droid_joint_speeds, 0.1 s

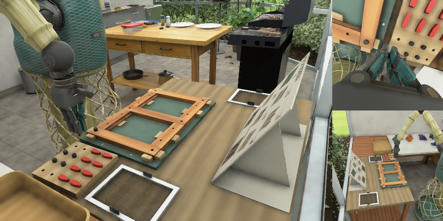R joints 153 39 -13 119 -54 -33 15, 560 -507 85, 0 0 -100, 2 -100 0, 7. Torso joints 680. Base. Camera 1161 -937 493, -46 75 -48, 87 49 -5

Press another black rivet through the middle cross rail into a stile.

[-0.15, -0.32, 0.25, 0.24, 0.02, 0.21, 0.46, 1.00, -0.002, 0.000, 0.000, 0.00]
